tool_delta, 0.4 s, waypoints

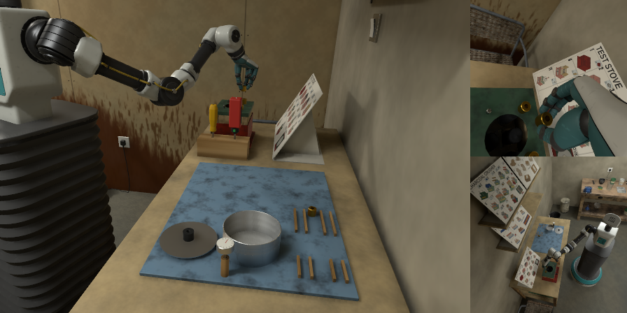R 43 273 1347, 0 100 0, 72 0 69, 14, tips 15 32 124, 24 61 126, 6 61 125, -10 42 56, -22 41 51. Base. Camera 505, 1 40 92, 100 -3 0

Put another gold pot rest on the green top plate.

R500500499500500500486t501510497i499496499m500495498r500500500l501500500 B476472586
